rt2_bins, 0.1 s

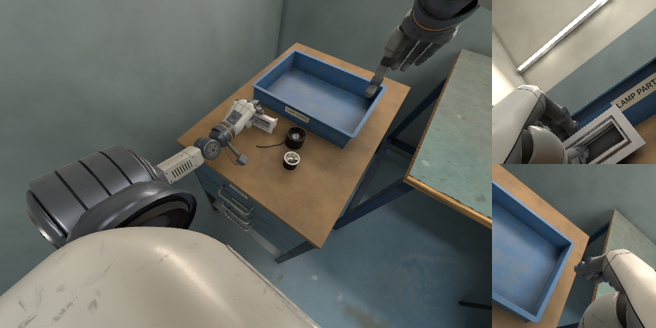R 537 49 267, 0 0 -100, 100 0 0, 96, tips 15 -12 123, 21 106 124, 4 106 125, -13 107 122, -28 104 102. L 488 303 40, 81 -2 -58, -58 1 -81, 0, tips 15 -37 124, 21 -52 125, 4 -52 124, -13 -50 122, -28 -50 110. Camera 92 42 514, 40 32 -86, 63 -78 0

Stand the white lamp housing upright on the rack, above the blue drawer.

0 128 128 128 128 128 128 0 128 128 128 128 128 128 128 128 128 128 128 128 128 128 128 128 128 134 128 128 128 255 128 128 128 128 128 128 128 128 128 128 128 128 128 128 128
